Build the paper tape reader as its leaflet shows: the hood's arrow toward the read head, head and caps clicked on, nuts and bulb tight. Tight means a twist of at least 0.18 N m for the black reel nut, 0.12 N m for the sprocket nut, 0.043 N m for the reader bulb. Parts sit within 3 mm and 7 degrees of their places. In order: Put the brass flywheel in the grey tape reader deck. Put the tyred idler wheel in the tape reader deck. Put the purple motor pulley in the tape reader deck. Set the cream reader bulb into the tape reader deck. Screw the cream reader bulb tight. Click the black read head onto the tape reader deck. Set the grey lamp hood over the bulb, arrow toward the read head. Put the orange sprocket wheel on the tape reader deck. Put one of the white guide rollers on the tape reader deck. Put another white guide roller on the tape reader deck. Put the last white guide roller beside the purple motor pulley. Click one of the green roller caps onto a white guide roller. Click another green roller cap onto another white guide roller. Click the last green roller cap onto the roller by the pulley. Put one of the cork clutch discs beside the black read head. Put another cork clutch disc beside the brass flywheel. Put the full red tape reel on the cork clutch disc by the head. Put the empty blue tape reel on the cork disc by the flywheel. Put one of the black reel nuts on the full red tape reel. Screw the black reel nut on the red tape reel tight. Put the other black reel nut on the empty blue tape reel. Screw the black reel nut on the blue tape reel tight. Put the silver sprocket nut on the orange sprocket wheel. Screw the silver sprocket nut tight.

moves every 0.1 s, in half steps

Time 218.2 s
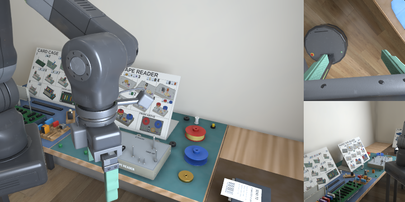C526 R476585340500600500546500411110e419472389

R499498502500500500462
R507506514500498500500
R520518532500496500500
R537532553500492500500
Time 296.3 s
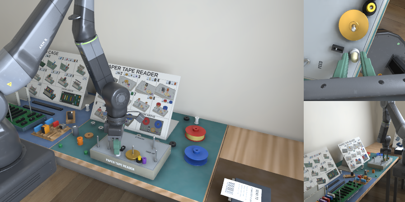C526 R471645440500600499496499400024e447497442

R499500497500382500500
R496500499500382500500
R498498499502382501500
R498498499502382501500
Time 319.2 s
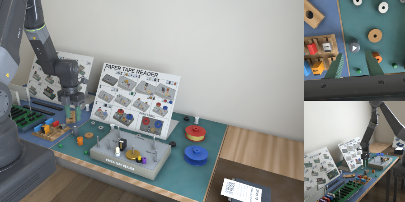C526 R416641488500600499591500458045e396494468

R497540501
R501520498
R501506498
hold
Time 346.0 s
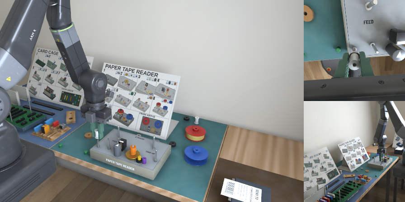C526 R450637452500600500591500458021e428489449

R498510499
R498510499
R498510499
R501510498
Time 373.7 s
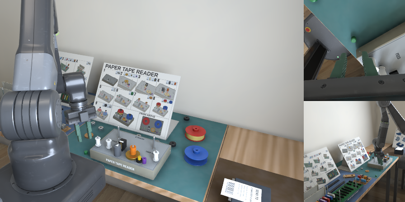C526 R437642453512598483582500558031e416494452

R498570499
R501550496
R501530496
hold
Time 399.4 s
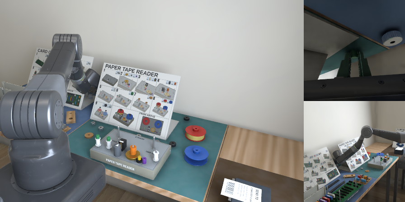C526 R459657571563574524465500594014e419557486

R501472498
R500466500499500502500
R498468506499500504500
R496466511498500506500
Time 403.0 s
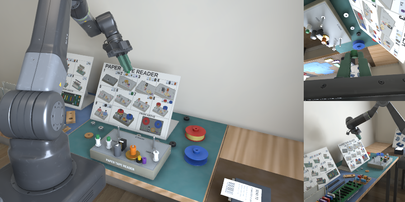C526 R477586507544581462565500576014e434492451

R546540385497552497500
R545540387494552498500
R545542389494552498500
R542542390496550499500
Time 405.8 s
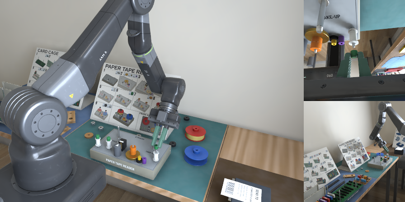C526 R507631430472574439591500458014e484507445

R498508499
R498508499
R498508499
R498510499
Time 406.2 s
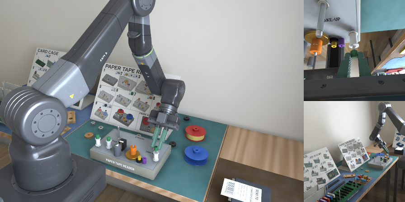C526 R507633430472574439591500458014e485508445

R498510499
R498512499
R498508499
hold
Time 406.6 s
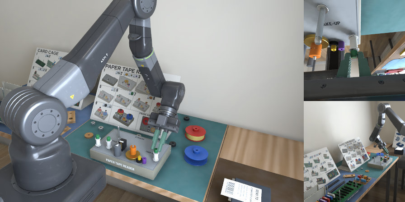C526 R507636430472574439591500458014e486510447

hold
R499500497500500500510
R499500497500500500509
hold
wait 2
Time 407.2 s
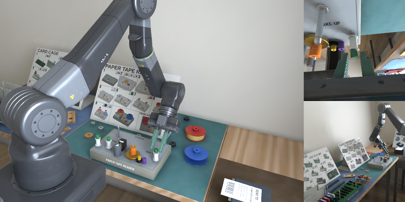C526 R507636430472574439591500458023e486510447

R498500499
R498496499
R498480499
R498464499508500497500
R498478499537500483500
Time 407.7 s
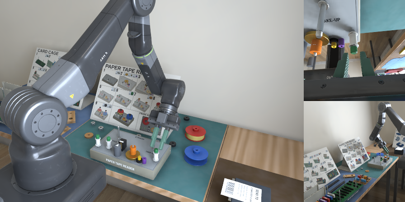C526 R507632430473576441591500458023e484507444

R499500502569500467500
R500510504585500461500
R501510507584500463477
R502504505555500475500
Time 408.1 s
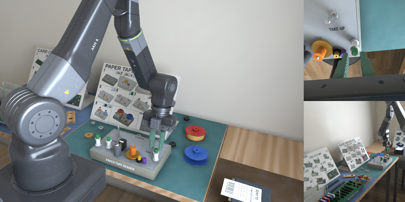C526 R507633431492598483591500458023e477489428

hold
R501500503503500497500
hold
hold
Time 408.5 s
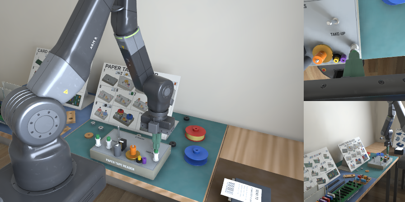C526 R507634431500600500591500458000e477488425

hold
R498504499
R498508499
R498512499
R498514499
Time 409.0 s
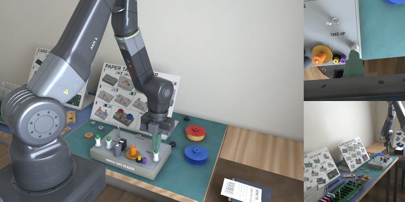C526 R507635431500600500591500458000e478488426

R498518499
R498524499
hold
hold
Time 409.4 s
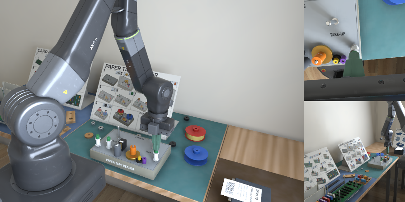C526 R507635431501600500591499458000e478489426

R498508499
R496490500499500502540
R483474510500500500540
R464460524500500500540
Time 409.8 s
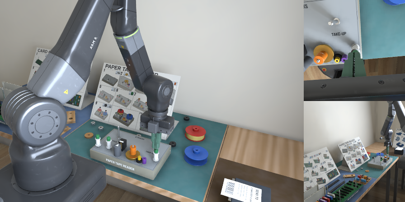C526 R506633432500600500591500458013e475487425

R433464544500500500540
R411474561500500500522
R398482571
R393488573
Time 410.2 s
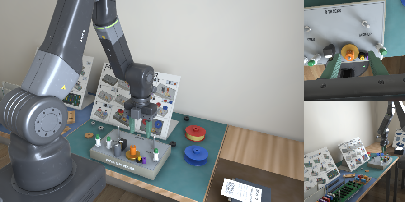C526 R489627445501600499591499458056e460482429

R393494573
R393498573
R395500574
R395500574
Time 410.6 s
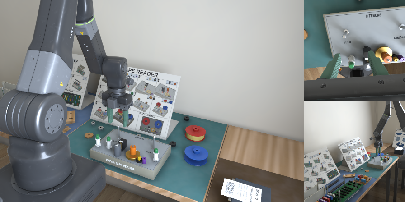C526 R467626461501600499591499458056e443481435

R393504573
R392510575
R397522573
R403538569
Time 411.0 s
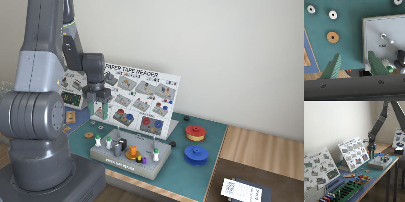C526 R444628477501600499591499458056e428485443

R422566555
R446590539
R473596519
R491588505
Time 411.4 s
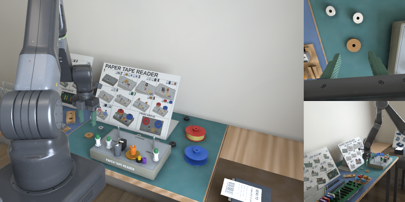C526 R432645486501600499591499458056e419499458

R500566500
R501542498
R501520496
hold
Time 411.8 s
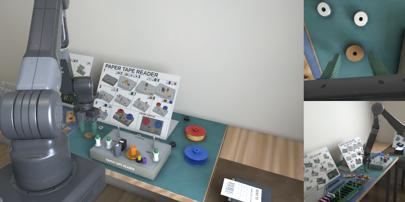C526 R432656486500600499591500458056e418508465

hold
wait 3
R503498499
hold
hold
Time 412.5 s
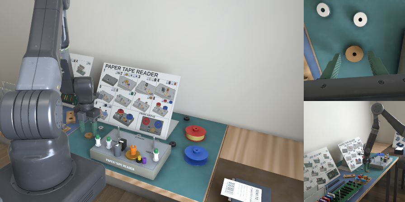C526 R432656486500600500591500458056e418508465

hold
R501512498
R501522498500500500460
R501518498500500500460
R501506498502500501460
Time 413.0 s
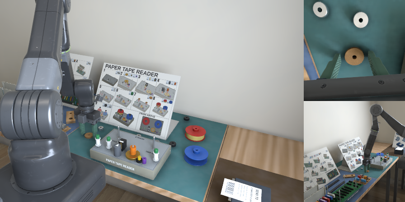C526 R432659486500600499591500458056e418511467

hold
R501500496500500500460
R501500498500500500490
R501498498500500500490
R501498498500500500490
hold
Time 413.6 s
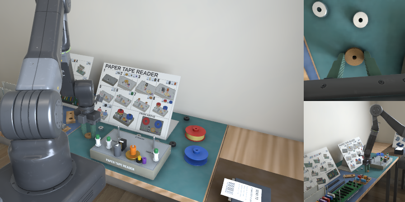C526 R432659486500600500591500458039e418511467

hold
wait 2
R499476497
R499450497
R501420496
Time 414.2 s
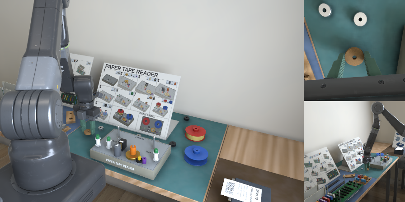C526 R432654486500600500591500458039e418507464

R507404494
R524398488
R545406479
R570430465
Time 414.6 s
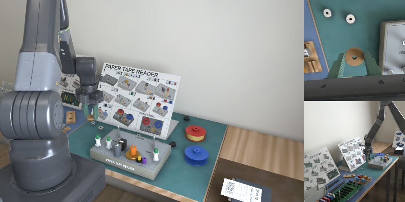C526 R437634484500600500591500458039e423490449

R589456456
R598480453
R598494455
R585502459
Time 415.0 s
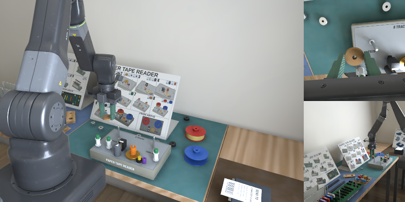C526 R457628474499600500591501458039e437485442

R570506465
R549510474
R530512484
R514510493
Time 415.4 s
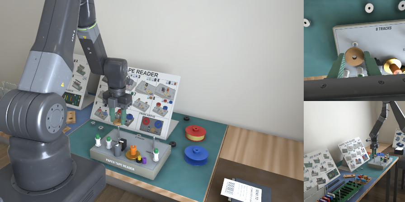C526 R468630469500600500591500458039e444486442

R504506495
hold
hold
R498500499
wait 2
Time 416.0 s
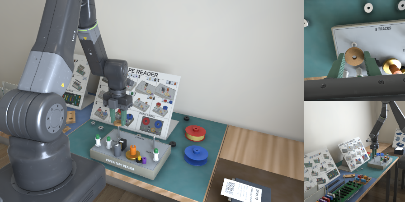C526 R468631469500600500591500458039e445487443

hold
R501500498
R501504498
R501508498
R498510499
R498510499
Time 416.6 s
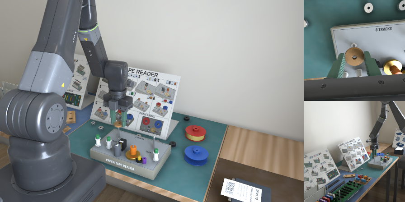C526 R469633469500600500591500458039e445488444

R499510497
R501510498
R501510498
R501510498
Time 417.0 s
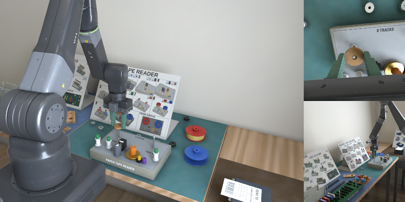C526 R469635469500600500591500458039e446490446

R499510497
R499510497
R499510497
R501510498
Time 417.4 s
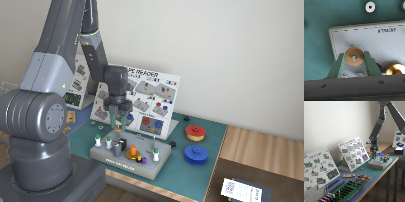C526 R468637469500600500591500458039e446492448

R501510498
R501508498
R499508497
R499510497
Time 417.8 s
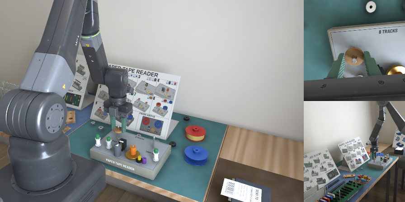C526 R469640469500600500591500458039e447493450

R501512498
R501510498
R499510497
R499510497
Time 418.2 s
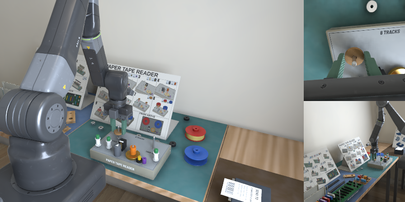C526 R469643469500600500591500458039e447495452

R501510498
R501510498
R501510498
R501510498
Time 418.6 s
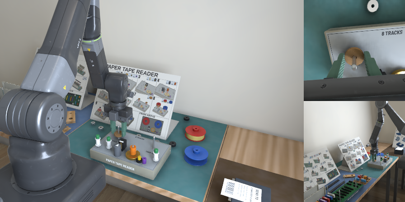C526 R469645469500600500591500458039e448497454

R501510498
R501510498
R499510497
R499508497
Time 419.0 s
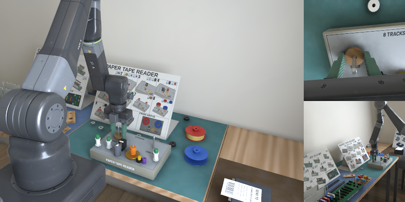C526 R468647469500600500591500458039e448499456

hold
hold
R501498498
hold
R501498498500500500510
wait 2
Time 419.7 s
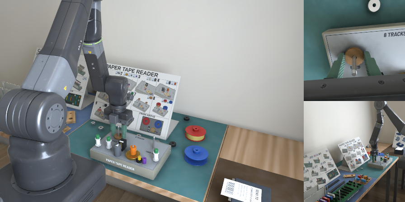C526 R469648469500600500591500458039e449500456

hold
hold
hold
R498484499
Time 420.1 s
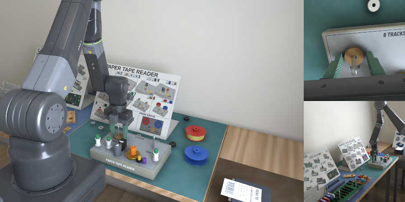C526 R469648469500600500591500458049e449500456

R498458499500502500500
R495428502500508500500
R487406512500516500500
R463412533500530500505
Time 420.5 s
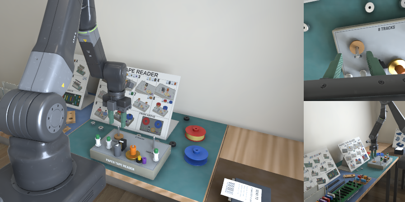C526 R467634470500600500588500452049e445489446

R436444558500550500500
R417478579500564500500
R410498585500568500500
R410504585500570500500
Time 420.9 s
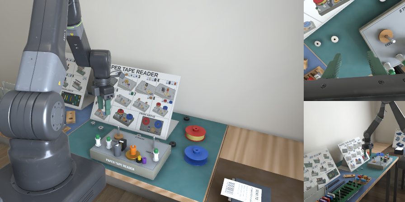C526 R451627485500600500560499420054e432487445

R410506585502570501500
R410506585502570501500
R410506585502570501500
R410506585502568501500
